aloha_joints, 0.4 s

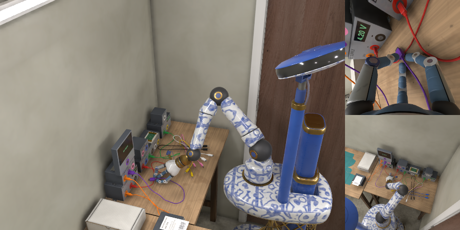R joints 39 48 48 132 18 -41 133, 586 61 861, 77 15 -62, -61 -11 -78, 16, tips 0 -17 146, 14 8 145, -14 8 146. Torso joints 507. Base. Camera 140 1453 2189, 20 -82 -54, -98 -21 -4
[0.679, 0.842, 0.845, 2.297, 0.307, -0.709, 2.313, 0.12, 0.000, -0.017, 0.146, 0.014, 0.008, 0.145, -0.014, 0.008, 0.146, 0.507, 0.000, 0.000, 0.000]

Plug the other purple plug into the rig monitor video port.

[0.675, 0.857, 0.840, 2.294, 0.301, -0.719, 2.313, 0.07, 0.000, -0.012, 0.147, 0.011, 0.006, 0.146, -0.010, 0.005, 0.147, 0.507, 0.000, 0.000, -0.001]
